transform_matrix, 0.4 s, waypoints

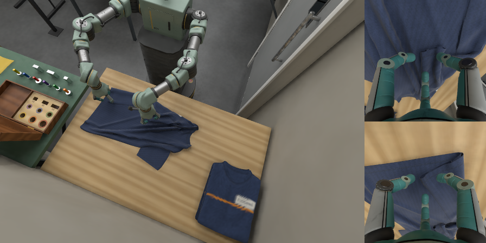R 625 -170 855, 0 0 -100, -71 71 0, 52, tips 0 -33 147, 30 17 146, -30 17 146. L 649 140 867, -1 0 -100, -71 -70 0, 50, tips 0 35 146, 28 -16 146, -28 -16 146. Base. Camera 922 414 1822, -32 -8 -94, -36 93 4
right matrix: -0.707 -0.708 -0.001 0.625 -0.708 0.707 -0.002 -0.170 0.002 -0.001 -1.000 0.855; gripper: 0.052; thumb: 0.000 -0.033 0.147; index: 0.030 0.017 0.146; middle: -0.030 0.017 0.146
left matrix: 0.704 -0.710 -0.006 0.649 -0.710 -0.705 0.001 0.140 -0.005 0.003 -1.000 0.867; gripper: 0.050; thumb: 0.000 0.035 0.146; index: 0.028 -0.016 0.146; middle: -0.028 -0.016 0.146
base: 0.000 0.000 0.000

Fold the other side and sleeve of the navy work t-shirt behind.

right matrix: -0.706 -0.708 0.002 0.628 -0.708 0.706 -0.002 -0.164 0.000 -0.003 -1.000 0.828; gripper: 0.042; thumb: 0.000 -0.025 0.146; index: 0.024 0.014 0.145; middle: -0.024 0.014 0.145
left matrix: 0.704 -0.710 -0.005 0.652 -0.710 -0.704 0.002 0.148 -0.005 0.002 -1.000 0.831; gripper: 0.044; thumb: 0.000 0.030 0.147; index: 0.026 -0.015 0.147; middle: -0.026 -0.015 0.147
